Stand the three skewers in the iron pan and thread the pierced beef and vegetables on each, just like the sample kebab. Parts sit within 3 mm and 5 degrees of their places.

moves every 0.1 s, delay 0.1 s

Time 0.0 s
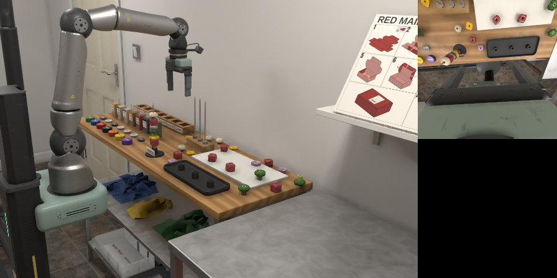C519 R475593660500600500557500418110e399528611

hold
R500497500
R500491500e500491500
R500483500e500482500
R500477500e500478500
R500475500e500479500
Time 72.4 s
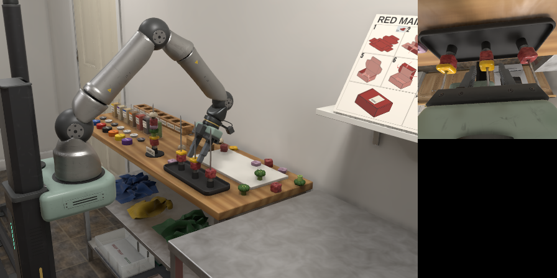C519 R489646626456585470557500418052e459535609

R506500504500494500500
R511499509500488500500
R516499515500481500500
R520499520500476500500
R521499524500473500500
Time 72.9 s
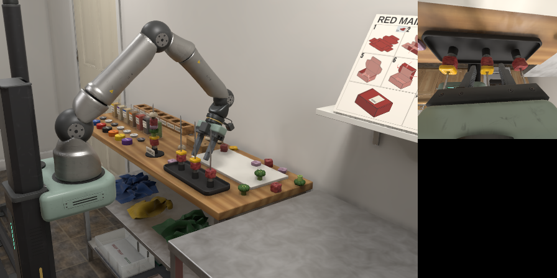C519 R495646631464585461574500433052e460537613

R521500526500472500500e504512516
R519500528500471500500
R518501529501471500500
R517501530501471500500
R516501530500472499500
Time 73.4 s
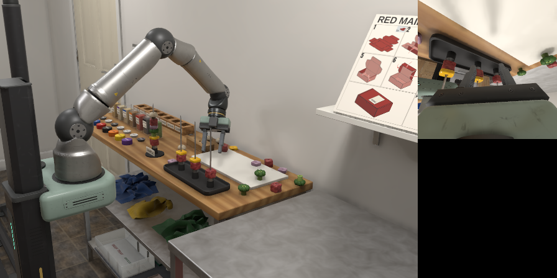C519 R506646646489585448598501481052e462543622

R515502531500472499500
R514502532500471500500
R514502532500471500500
R513503533500472500500
R514503533501472499500
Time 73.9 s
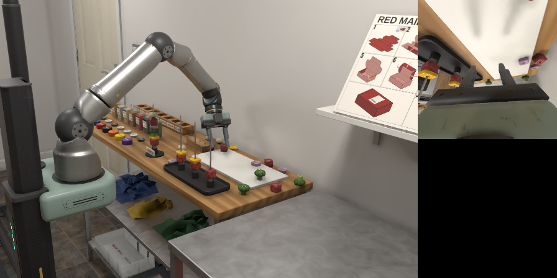C519 R514647664518585450594501535052e460547630

R513504533501472499500
R513504532500472500500
R513505533500471500500
R513505534501471500500e503506502
R512505534501472500500e505507501
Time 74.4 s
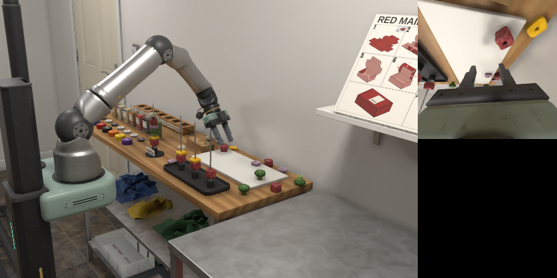C519 R522649682541585467562501579052e459550635

R513506533500472500500
R512506534500471500500
R512506534501471500500
R511507530501474500500
R510506526501478499500
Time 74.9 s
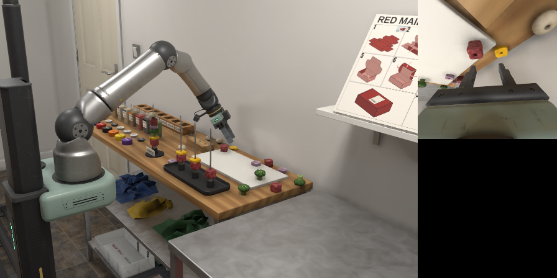C519 R529653701552585493512501599052e462555636

R507504520501484499500
R504503512500490500500
R502501506500494500500
R501501503
R500500501
